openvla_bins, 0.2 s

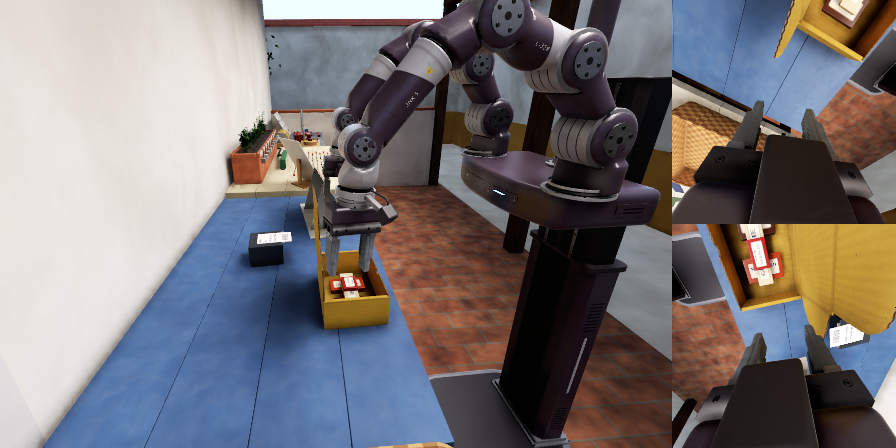R 5 -70 979, -8 93 37, -99 -3 -14, 56. L 22 78 635, -7 93 36, 93 -7 37, 56. Base. Camera 1344, -1 -92 -39

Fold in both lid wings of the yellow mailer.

99 113 147 127 126 133 153 107 115 148 126 156 143 152 128 128 128
